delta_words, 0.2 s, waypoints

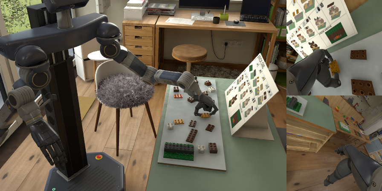R -333 707 763, 0 100 0, 76 0 -64, 96, tips 15 -12 123, 21 106 124, 4 106 125, -13 107 122, -28 104 102. L 316 824 1164, 0 100 0, -99 0 -12, 26, tips 16 -18 107, 17 -75 108, 6 -44 64, -10 -41 57, -22 -41 52. Base. Camera 1601, 0 51 86, 100 0 0

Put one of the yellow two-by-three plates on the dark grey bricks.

R down 1 near 1 tipaway 0 L left 45 up 39 near 57 cw 23 close 15t500496499i500505499m500499499r499497498l500500500 B500500499
